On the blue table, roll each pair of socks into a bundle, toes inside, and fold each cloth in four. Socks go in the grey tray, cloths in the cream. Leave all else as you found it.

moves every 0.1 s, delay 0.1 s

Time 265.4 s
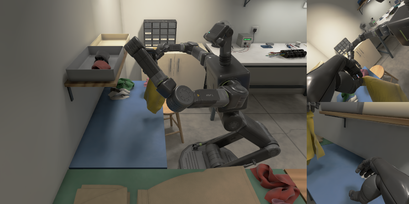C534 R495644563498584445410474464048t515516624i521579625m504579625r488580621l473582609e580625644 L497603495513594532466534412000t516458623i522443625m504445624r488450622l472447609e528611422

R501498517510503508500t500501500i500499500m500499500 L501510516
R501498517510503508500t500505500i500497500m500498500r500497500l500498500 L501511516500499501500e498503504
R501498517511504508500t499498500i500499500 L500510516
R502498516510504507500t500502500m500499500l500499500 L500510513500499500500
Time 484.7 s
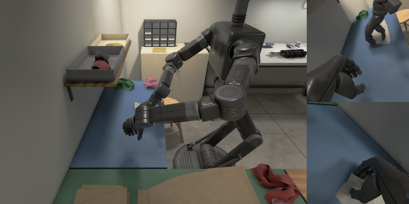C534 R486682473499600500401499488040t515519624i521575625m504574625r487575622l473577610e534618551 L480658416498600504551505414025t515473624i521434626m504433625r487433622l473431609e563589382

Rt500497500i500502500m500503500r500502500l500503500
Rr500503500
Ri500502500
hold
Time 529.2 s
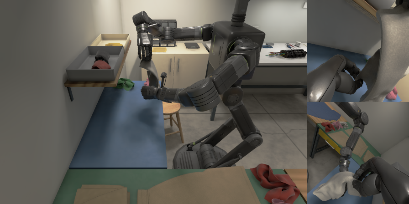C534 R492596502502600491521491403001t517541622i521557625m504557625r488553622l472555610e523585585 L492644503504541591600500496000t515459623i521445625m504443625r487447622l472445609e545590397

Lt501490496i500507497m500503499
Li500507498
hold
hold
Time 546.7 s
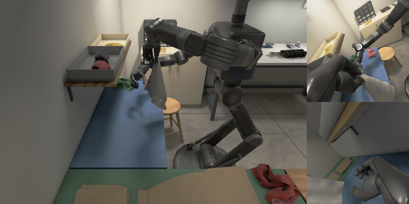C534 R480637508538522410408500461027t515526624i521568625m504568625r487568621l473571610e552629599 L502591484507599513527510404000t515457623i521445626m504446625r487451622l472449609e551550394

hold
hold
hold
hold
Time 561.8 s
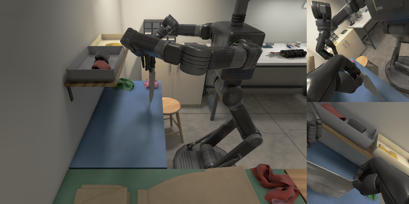C534 R493601526491598484401490494000t516542623i521555625m504550625r487548622l472550609e534581610 L496601477513599505459510410000t515457623i521445626m504446625r487451622l472449609e536560407

hold
hold
hold
hold
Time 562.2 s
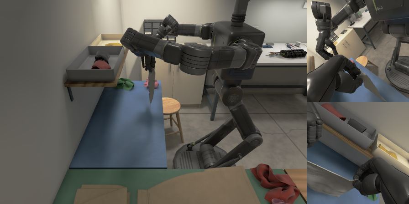C534 R493601526491598484401490494000t516542623i521555625m504550625r487548622l472550609e534581610 L496601477513599505459510410000t515457623i521445626m504446625r487451622l472449609e536560407

hold
hold
hold
hold
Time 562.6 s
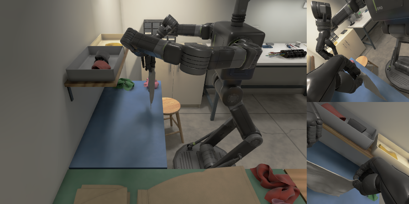C534 R493601526491598484401490494000t516542623i521555625m504550625r487548622l472550609e534581610 L496601477513599505459510410000t515457623i521445626m504446625r487451622l472449609e536560407

hold
hold
hold
hold
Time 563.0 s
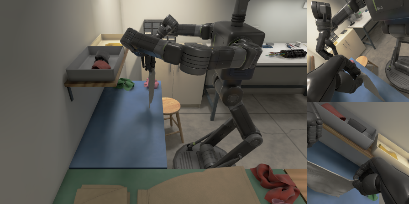C534 R493601526491598484401490494000t516542623i521555625m504550625r487548622l472550609e534581610 L496601477513599505459510410000t515457623i521445626m504446625r487451622l472449609e536560407

hold
hold
hold
hold
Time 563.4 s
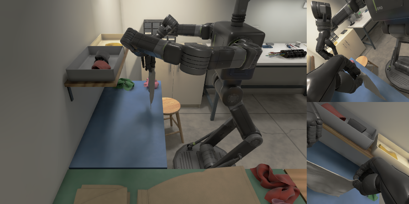C534 R493601526491598484401490494000t516542623i521555625m504550625r487548622l472550609e534581610 L496601477513599505459510410000t515457623i521445626m504446625r487451622l472449609e536560407

hold
hold
hold
hold
R503501500 L502500500500494499500
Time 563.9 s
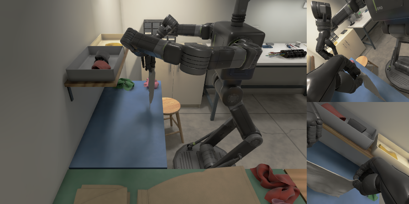C534 R493601526491598484401490494000t516542623i521555625m504550625r487548622l472550609e534581610 L496601477513599505459510410000t515457623i521445626m504446625r487451622l472449609e536560407

R504502500499501500500 L503502500499487499500
R505503500 L504503499499484499500
R505502501499500499500 L505502499500485499500
R505503501 L504502499500485500500e513495486
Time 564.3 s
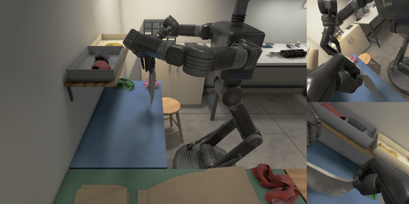C534 R494602526491598484401490495000t516542623i521555625m504550625r487548622l472550609e534581610 L496602477513599506470509405000t515457623i521445626m504446625r487451622l472449609e539561403

R505503501e501499502 L504503500499484500500e511496487
R505503501499501499500 L504503500499484499500e512496488
R505502501 L504503500500485499500e511497489
R505503501 L504502499500485499500
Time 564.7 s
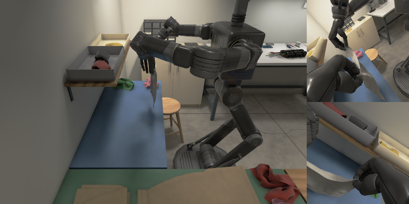C534 R496604526493598483400492495000t516542623i521555625m504550625r487548622l472550609e535582611 L498604477513599508496509400000t515457623i521445626m504446625r487451622l472449609e544559397

R504503501 L504502499499484499500
R505503500499500499500 L504503500499484500500
R505503500499501499500 L504503500499485500500
R505503501499501499500 L503502500500485499500
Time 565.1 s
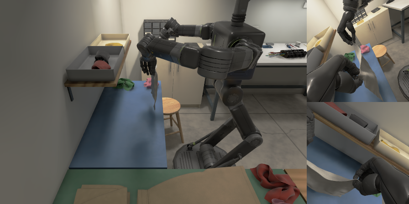C534 R497605526494598482400493496000t516542623i521555625m504550625r487548622l472550609e535583612 L499606477512599510520508402000t515457623i521445626m504446625r487451622l472449609e549558393

R505502501 L504503500500485499500
R504502501499500499500 L504503499499485500500
R504503501 L504502500499485500500e509490496
R505503501 L504502500499485499500e508487498
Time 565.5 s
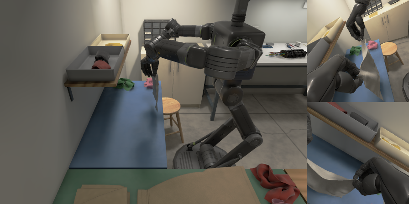C534 R499607526495598481400494497000t516542623i521555625m504550625r487548622l472550609e536584612 L500607476510599512541507409000t515457623i521445626m504446625r487451622l472449609e554556390

R505503501499501499500 L504503500499485499500
R505504501 L505503500500484499500
R506504501500500499500 L506504500500484498500
R506504501500500499500 L506505500500484498500
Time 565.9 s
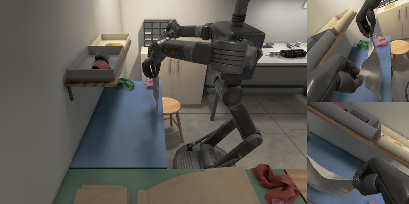C534 R501609526496598479400495498000t516542623i521555625m504550625r487548622l472550609e537585613 L501609476509599514561505421000t515457623i521445626m504446625r487451622l472449609e557551388

R506505501500501499500 L506505500500484498500
R506505502500501499500 L506504501501484498500
R506505502500500498500 L506504501500484498500e502500498
R506505501499500498500 L507505500500484498500e500502500
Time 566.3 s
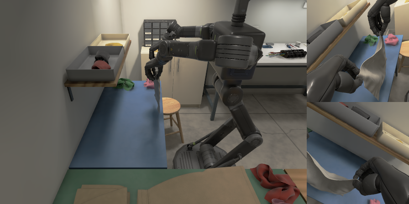C534 R503611527497598480400497498000t516542623i521555625m504550625r487548622l472550609e537586613 L503611476508598516576504435000t515457623i521445626m504446625r487451622l472449609e559548388

R506505501 L506505500500484498500e499500501
R506504501500501499500 L506505500500485498500e499497501
R506505501 L506505501500485498500e497498502
R506505501500500499500 L506504501501484499500e496499503
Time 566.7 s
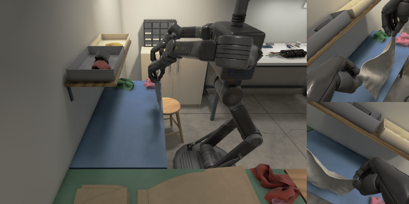C534 R505614527499598479400499499000t516542623i521555625m504550625r487548622l472550609e538588614 L506614476507598518590501457000t515457623i521445626m504446625r487451622l472449609e559548388

R506505501499500498500 L506504501501484499500e495499504
R506505501 L506505500500484498500
R505505501 L506505500500484498500
R505504502500501499500 L506504501501484498500
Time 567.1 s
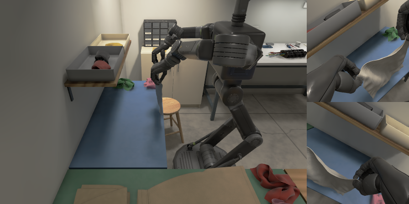C534 R507617527502598478400501499000t516542623i521555625m504550625r487548622l472550609e539589615 L508616476505598520598499480000t515457623i521445626m504446625r487451622l472449609e557548390

R507505502500501498500 L508505501501485498500
R513510501500500497500 L514510501500491497500
R520514501500500496500 L520514501499497496500
R523516502500500495500 L522516501500500495500e497505502
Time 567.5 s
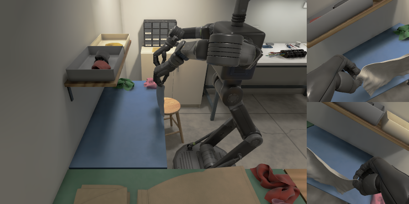C534 R511620528504598478400504500000t516542623i521555625m504550625r487548622l472550609e540591616 L511620477504597522600496499000t515457623i521445626m504446625r487451622l472449609e554549392

R521515502500500496500 L521515501500500495500e497505501
R513509501500500497500 L514509501e497503502
R505502500
hold
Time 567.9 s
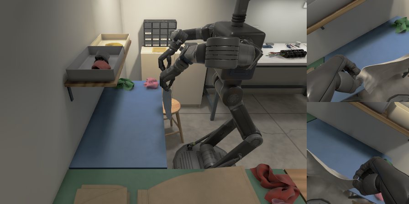C534 R519626528510597478400510500000t516542623i521555625m504550625r487548622l472550609e542594617 L519626477510597522600490500000t515457623i521445626m504446625r487451622l472449609e552550393

hold
hold
hold
R500499500
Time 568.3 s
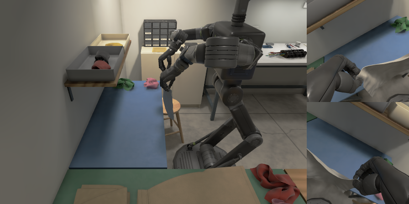C534 R519626528510597478401510500000t516542623i521555625m504550625r487548622l472550609e542594617 L519626477510597521599490500000t515457623i521445626m504446625r487451622l472449609e552550393

hold
hold
hold
hold
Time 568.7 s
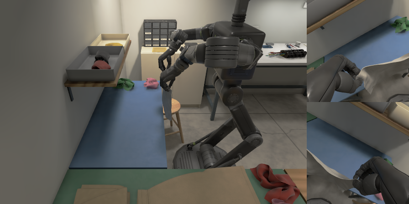C534 R519626528510597478401510500000t516542623i521555625m504550625r487548622l472550609e542594616 L519626477510597521600490500000t515457623i521445626m504446625r487451622l472449609e552550393

hold
hold
hold
hold
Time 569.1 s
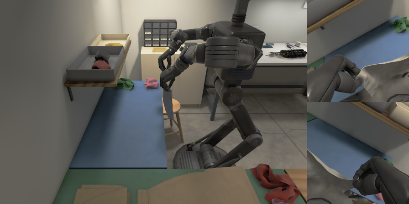C534 R519626528510597478401510500000t516542623i521555625m504550625r487548622l472550609e542594616 L519626477510597521600490500000t515457623i521445626m504446625r487451622l472449609e552550393

hold
hold
hold
hold
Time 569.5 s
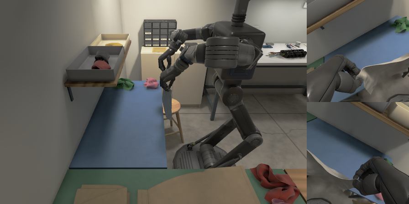C534 R519626528510597478401510500000t516542623i521555625m504550625r487548622l472550609e542594616 L519626477510597521600490500000t515457623i521445626m504446625r487451622l472449609e552550393

hold
hold
hold
hold
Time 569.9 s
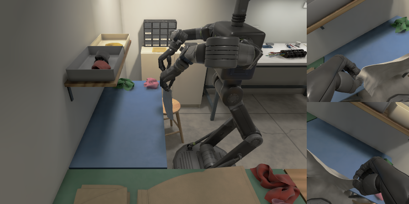C534 R519626528510597478401510500000t516542623i521555625m504550625r487548622l472550609e542594616 L519626477510597521600490500000t515457623i521445626m504446625r487451622l472449609e552550393

hold
hold
R501508501499500501500 L501508500497501501500
R501517502498500501500 L501517500494501501500
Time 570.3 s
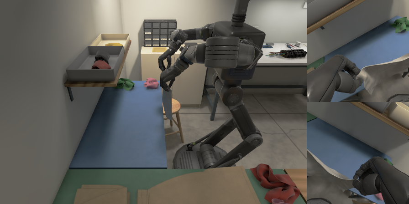C534 R519626528510597478401510500000t516542623i521555625m504550625r487548622l472550609e542594616 L519626477510597521600490500000t515457623i521445626m504446625r487451622l472449609e552550393

R501521503497500501500 L501520500493501501500
R501521503497500501500e512509509 L501520500493500501500
R501520502497500501500e511508508 L501520500492500501500e482504518
R499519502497501501500e511509507 L499519500493501501500e483504518
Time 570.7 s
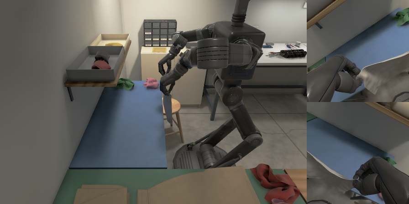C534 R519634529509596475400509500000t516542623i521555625m504550625r487548622l472550609e546598620 L519634476509599512600491500000t515457623i521445626m504446625r487451622l472449609e546553398

R491513501498501503500 L490513499496500503500
R481506500500500505500 L481506499498500505500e495512501
R476503498500500506500 L477503498499500505500e498516497
R476503498500500506500 L476504497500500505500
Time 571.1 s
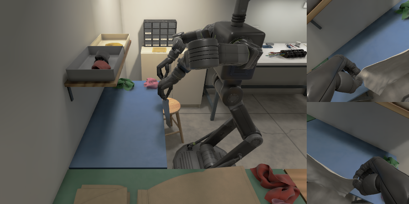C534 R514640529505596472400505500000t516542623i521555625m504550625r487548622l472550609e549601621 L515640476505600505600495500000t515457623i521445626m504446625r487451622l472449609e541556402

R475507498500500506500 L475507498501500506500
R474511498500500506500 L474511499500500507500
R474512499500500507500 L474512499500500507500
R474512499500500507500 L474512498500500507500e495511504
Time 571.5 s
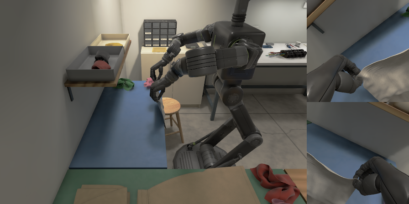C534 R503644528497596472400496500000t516542623i521555625m504550625r487548622l472550609e548603619 L503644475496600504600504500000t515457623i521445626m504446625r487451622l472449609e539562402

R478513499500500506500 L478512498500500506500e495510505
R483513499500500505500 L483513499501500505500e496512503
R485513499500500505500 L485513499501500505500e496513504
R485513499500500505500 L485513499500500505500
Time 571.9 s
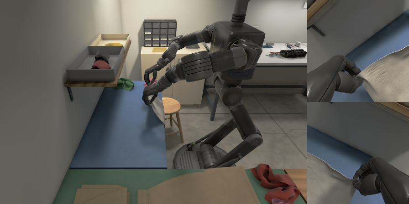C534 R492650528489595472401488499000t516542623i521555625m504550625r487548622l472550609e548606617 L493650474488599505599512500000t515457623i521445626m504446625r487451622l472449609e538567404

R485514499500501505500e499507495 L485514499500500505500
R484512499500501505500 L484512500500500505500
R485513499500500504500 L485513500500500504500e498519503
R486514500500500504500 L486513499500500504500e501522499
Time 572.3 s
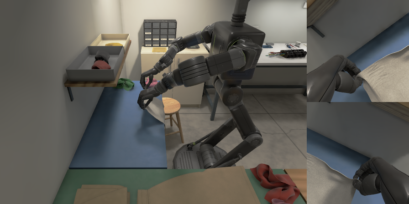C534 R485656527482594473402481500000t516542623i521555625m504550625r487548622l472550609e548610615 L485656474481598505598519499000t515457623i521445626m504446625r487451622l472449609e536572406

R486513499500500504500 L486513498500500504500e500520502
R487512499500500503500 L487512498500500504500
R492507500 L492507500
R498502500499500501500 L498502500
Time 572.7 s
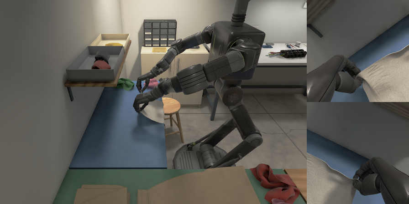C534 R478662527477593473403476500000t516542623i521555625m504550625r487548622l472550609e547613612 L479662473476597505597524499000t515457623i521445626m504446625r487451622l472449609e535580406

hold
hold
hold
hold
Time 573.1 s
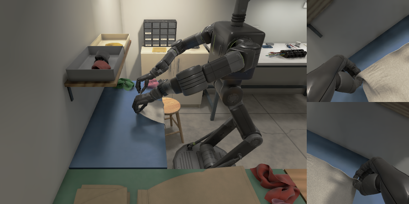C534 R477663527476593472403475500000t516542623i521555625m504550625r487548622l472550609e547613612 L478663474475597505597525499000t515457623i521445626m504446625r487451622l472449609e535581407

hold
hold
hold
hold
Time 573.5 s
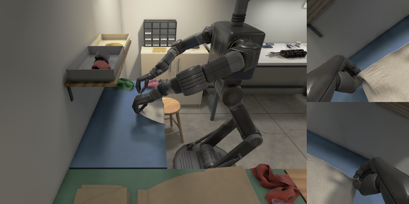C534 R477663527477593472403475500000t516542623i521555625m504550625r487548622l472550609e547613612 L478663473475597505597525499000t515457623i521445626m504446625r487451622l472449609e535581407

R500500500 L500500500
R495506500500500502500 L494506500500500502500
R489513500500500503500 L489513500500500503500
R486517499500500503500 L487517499500500503500
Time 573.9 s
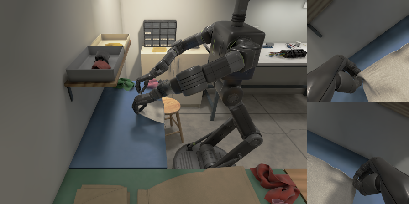C534 R477663527476593472403475500000t516542623i521555625m504550625r487548622l472550609e548614611 L478663473475597505597525499000t515457623i521445626m504446625r487451622l472449609e535582407

R489515499500500503500 L489515499500500503500
R502503500500500503500 L501504500500500503500e500505501
R515491501 L515491502e503497494
R522486501500500502500 L522485501500500502500e504495493
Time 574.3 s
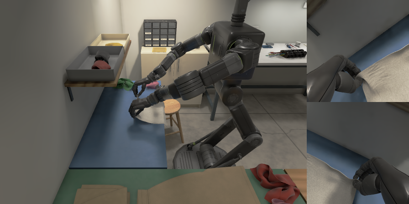C534 R471670527472592472404471500000t516542623i521555625m504550625r487548622l472550609e548618609 L472670473471596504596529499000t515457623i521445626m504446625r487451622l472449609e535587409

R523486501500500502500 L523486501e505495491
R522487501500500502500 L522487501500500501500e504495493
R521489502 L521488501500500502500
R522495501500500502500e508500507 L522495501500500503500
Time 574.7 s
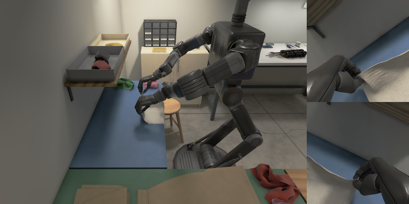C534 R481664527469591472405468500000t516542623i521555625m504550625r487548622l472550609e552617613 L482664474468595505595532499000t515457623i521445626m504446625r487451622l472449609e537585406

R523503500500500503500e510505506 L524504501500500503500
R525507500500500504500e513509504 L525507500500500504500
R525507501500500504500 L525507500500499504500
R524507500500500504500 L524507501500500504500e507518497
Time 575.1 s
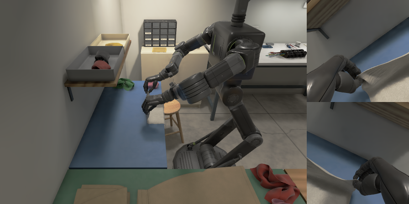C534 R491664528465590472407464500000t516542623i521555625m504550625r487548622l472550609e556619616 L492664474464593505593536499000t515457623i521445626m504446625r487451622l472449609e539588404

R524508500500500504500 L524508501500500504500e511523495
R521510500501500504500 L521510500501500504500
R519513500501500505500 L518513500502501504500
R518515500501501505500 L517515499502501504500
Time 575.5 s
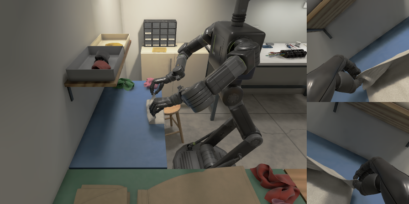C534 R500668528460587472409458500000t516542623i521555625m504550625r487548622l472550609e563623617 L501668474458591505591542500000t515457623i521445626m504446625r487451622l472449609e542597402

R517515500501501504500 L517515499502501505500e511521498
R517515499501500504500 L517515500502501505500e515524497
R516514499501500504500 L516514500502501504500
R510508500 L510508500
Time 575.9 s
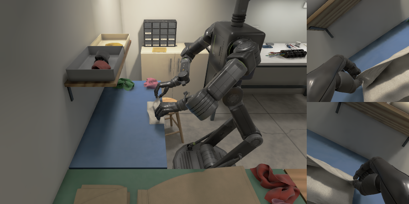C534 R508675528454585474412452500000t516542623i521555625m504550625r487548622l472550609e569629616 L508675474452587508588548500000t515457623i521445626m504446625r487451622l472449609e547606402

L504503500
R500500501 L500500500500500500500
hold
hold
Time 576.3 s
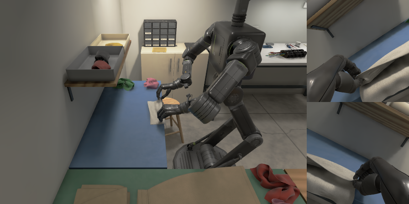C534 R510677528452584475413450500000t516542623i521555625m504550625r487548622l472550609e571630616 L511677474451586510587550500000t515457623i521445626m504446625r487451622l472449609e549609402

hold
hold
L499499500
hold
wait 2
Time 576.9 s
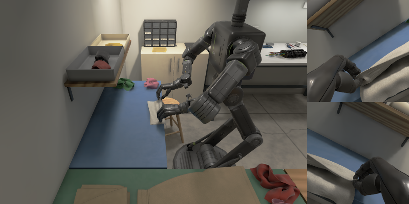C534 R510677528452584475413451500000t516542623i521555625m504550625r487548622l472550609e571630616 L510677474451586510587550500000t515457623i521445626m504446625r487451622l472449609e549609402

hold
R506502500500500502500 L507503500500500501500
R512505500501501503500e505504499 L513505500501500502500
R516506500501501503500 L516506500501501503500e511513498
R516506500 L516506500501501503500e515516497
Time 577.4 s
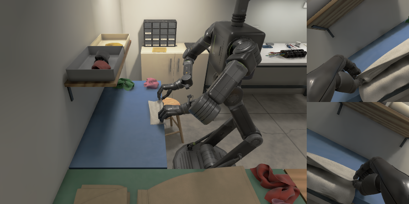C534 R512678528450583475414449500000t516542623i521555625m504550625r487548622l472550609e572631615 L513678474449586510586551500000t515457623i521445626m504446625r487451622l472449609e550610402

R516507500500500502500 L516506500501500503500e513514498
R514506500500500503500 L514505500501500503500
R508504500 L508503501
hold
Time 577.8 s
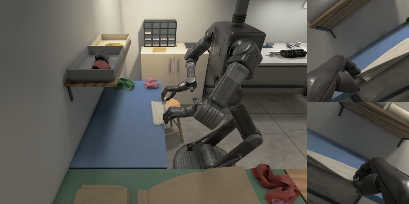C534 R519681528447581476416445500000t516542623i521555625m504550625r487548622l472550609e576633615 L520681474446583512584555500000t515457623i521445626m504446625r487451622l472449609e555616401

R500499500 L500500500
hold
L500500500
hold
